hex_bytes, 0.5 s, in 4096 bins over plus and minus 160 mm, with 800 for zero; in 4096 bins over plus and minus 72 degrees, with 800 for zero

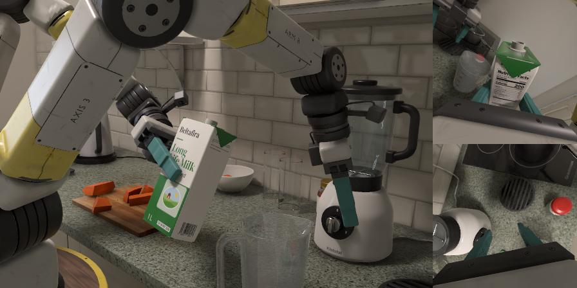R 246 264 716, 29 96 5, -23 12 -97, 68. L -46 194 678, 46 39 -80, -68 -42 -60, 59. Camera 415, 0 20 98, 100 -1 0

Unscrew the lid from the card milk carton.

A0B92883D84B8AA8005CC8547E3BE469F7C965F84A
